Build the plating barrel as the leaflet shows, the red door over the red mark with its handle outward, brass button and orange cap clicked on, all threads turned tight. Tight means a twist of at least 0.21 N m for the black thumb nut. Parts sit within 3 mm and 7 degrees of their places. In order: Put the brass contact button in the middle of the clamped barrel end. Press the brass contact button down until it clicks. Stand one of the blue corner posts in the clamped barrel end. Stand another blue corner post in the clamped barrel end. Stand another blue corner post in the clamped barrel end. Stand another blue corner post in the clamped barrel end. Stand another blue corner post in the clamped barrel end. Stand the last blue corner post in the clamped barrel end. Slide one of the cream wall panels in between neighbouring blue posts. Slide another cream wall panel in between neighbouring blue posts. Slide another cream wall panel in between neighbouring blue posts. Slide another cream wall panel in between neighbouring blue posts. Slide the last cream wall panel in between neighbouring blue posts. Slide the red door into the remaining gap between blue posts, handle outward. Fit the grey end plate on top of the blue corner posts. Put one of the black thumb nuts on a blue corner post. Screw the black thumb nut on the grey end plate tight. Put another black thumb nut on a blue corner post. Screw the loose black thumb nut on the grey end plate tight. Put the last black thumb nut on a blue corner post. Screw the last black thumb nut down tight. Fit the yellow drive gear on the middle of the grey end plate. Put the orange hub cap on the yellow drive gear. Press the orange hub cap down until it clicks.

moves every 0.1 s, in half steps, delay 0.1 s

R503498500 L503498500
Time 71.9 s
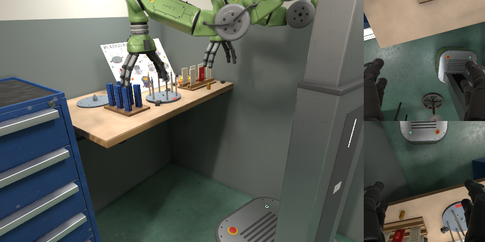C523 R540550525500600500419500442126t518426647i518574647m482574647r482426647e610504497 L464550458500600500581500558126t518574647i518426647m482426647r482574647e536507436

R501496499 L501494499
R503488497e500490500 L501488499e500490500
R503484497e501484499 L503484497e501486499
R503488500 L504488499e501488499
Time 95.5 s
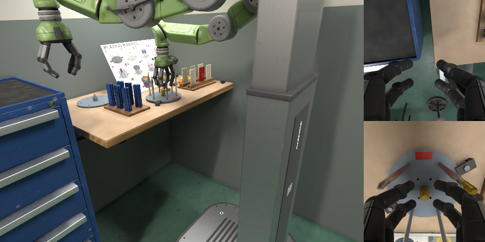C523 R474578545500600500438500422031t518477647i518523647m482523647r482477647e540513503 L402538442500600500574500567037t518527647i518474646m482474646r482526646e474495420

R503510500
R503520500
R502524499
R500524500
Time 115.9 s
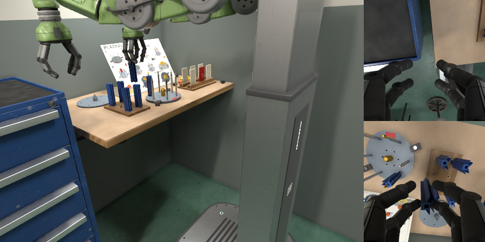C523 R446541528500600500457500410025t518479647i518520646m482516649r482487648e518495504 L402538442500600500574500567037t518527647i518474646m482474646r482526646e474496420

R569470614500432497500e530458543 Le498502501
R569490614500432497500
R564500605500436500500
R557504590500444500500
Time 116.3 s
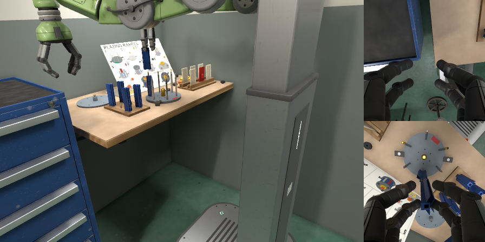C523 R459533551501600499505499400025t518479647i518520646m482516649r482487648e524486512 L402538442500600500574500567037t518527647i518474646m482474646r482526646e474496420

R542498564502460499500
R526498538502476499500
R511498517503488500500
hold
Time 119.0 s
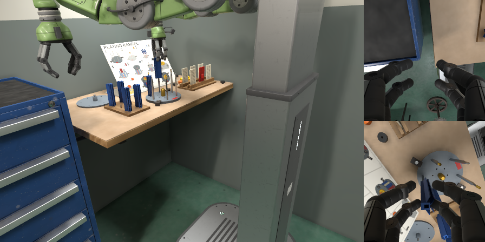C523 R468550566503600495537494407025t518479647i518520646m482516649r482487648e526491520 L402538442500600500574500567037t518527647i518474646m482474646r482526646e474496420

R503568497
R502560499
R502544499
R503532497
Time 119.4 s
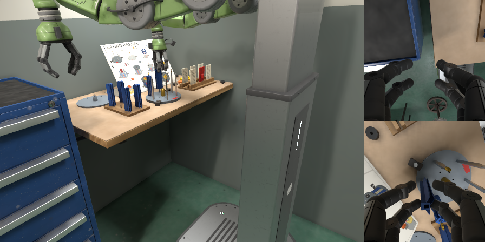C523 R468564566503600495537494407025t518479647i518520646m482516649r482487648e526497520 L402538442500600500574500567037t518527647i518474646m482474646r482526646e474496420

R503516497
hold
hold
Rm500494498r500507498
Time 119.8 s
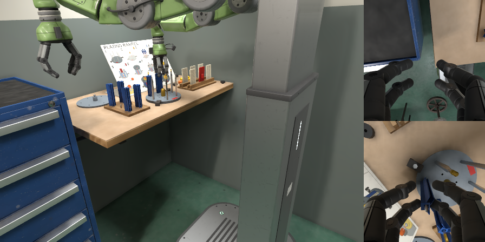C523 R468568566502600495537495407025t518479647i518520646m482516649r482487648e526499520 L402538442500600500574500567037t518527647i518474646m482474646r482526646e474496420

Rm500498499r500502499
Rm500501500r500499500
Rt500498500i500502500m500502500r500499500
R503498500t500497500i500503500m500502500r500498500
Rt500496500i500504500m500503500r500498500
Rt500494500i500506500m500506499r500493499
R502498499t500493500i500507500m500512498r500487498
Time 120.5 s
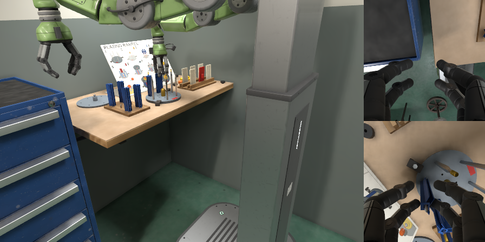C523 R468568566503600495537494407032t518476647i518524646m482519649r482484648e526499520 L402538442500600500574500567037t518527647i518474646m482474646r482526646e474496420

Rt500496500i500504500m500509498r500489499
Rt500501500i500501500
Rt500502500i500499500m500501499
R502492499
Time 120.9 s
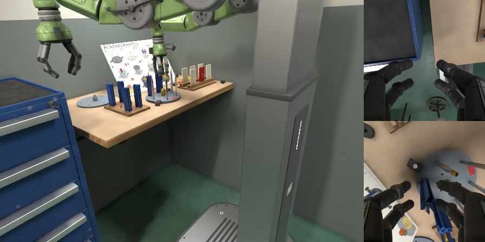C523 R468568566503600495537495407040t518472647i518528646m482528647r482473647e526499520 L402538442500600500574500567037t518527647i518474646m482474646r482526646e474496420

R502482499
R500460497500496500500
R496442495500492500500r500500499
R485444484498476501500
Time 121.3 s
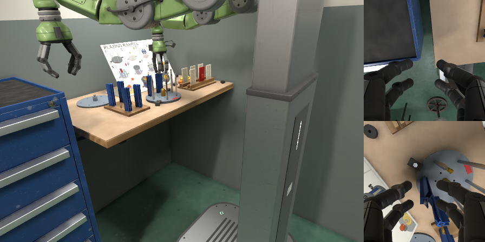C523 R468563566502600495539495408039t518473647i518527646m482527646r482473647e526498520 L402538442500600500574500567037t518527647i518474646m482474646r482526646e474496420

R470460470500458503500
R451478455500432503500
R436492444501414504500
R429498434499402506500
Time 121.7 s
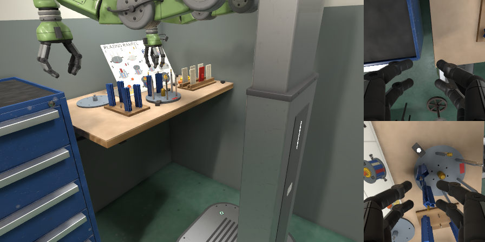C523 R460556559503600496569495428039t518473647i518527646m482527646r482473646e523493518 L402538442500600500574500567037t518527647i518474646m482474646r482526646e474496420

R426498431499398506500
R425498430501396504500
R426498431501396504500
R426500431499396506500e448488478
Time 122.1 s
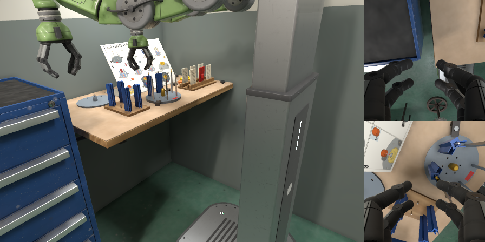C523 R444556545502600498600497493039t518473647i518527646m482527646r482473646e514489514 L402538442500600500574500567037t518527647i518474646m482474646r482526646e474496420

R427502433499398506500
R434508438501406504500
R442506447501418504500
R461510462500442503500
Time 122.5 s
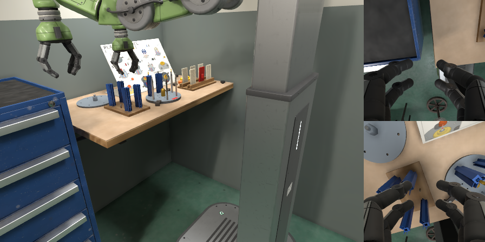C523 R429557531501600499580499559039t518473647i518527646m482527646r482473646e503485509 L402538442500600500574500567037t518527647i518474646m482474646r482526646e474497420

R478506476500464503500
R494502489500484503500
R500498497
hold
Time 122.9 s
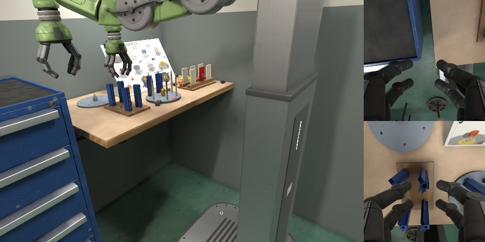C523 R424558527501600499564500576039t518473647i518527646m482527646r482473646e498482507 L402538442500600500574500567037t518527647i518474646m482474646r482526646e474497420

hold
hold
hold
B503500500
B509500500
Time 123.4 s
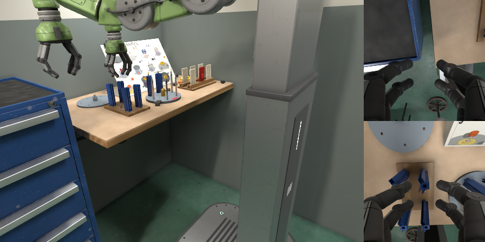C523 R424558527500600499565500576039t518473647i518527646m482527646r482473646e498483507 L402538442500600500574500567037t518527647i518474646m482474646r482526646e474497420

B515500500
B514500500
hold
hold
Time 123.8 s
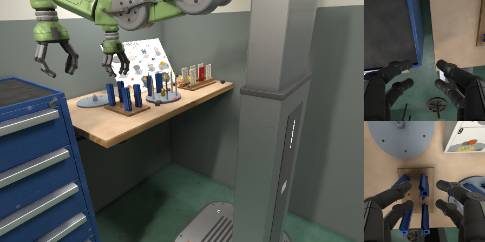C523 R420559531500600499565500576039t518473647i518527646m482527646r482473646e494482510 L398538445500600500574500567037t518527647i518474646m482474646r482526646e470497423

hold
hold
hold
hold
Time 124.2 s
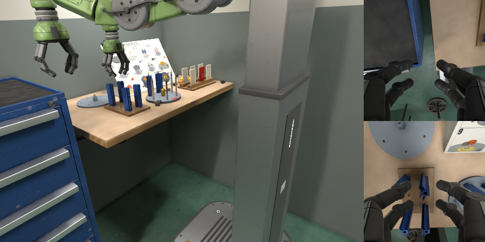C523 R421558530500600500565500576039t518473647i518527646m482527646r482473646e494483510 L399538444499600500574500567037t518527647i518474646m482474646r482526646e470497423

hold
hold
hold
hold
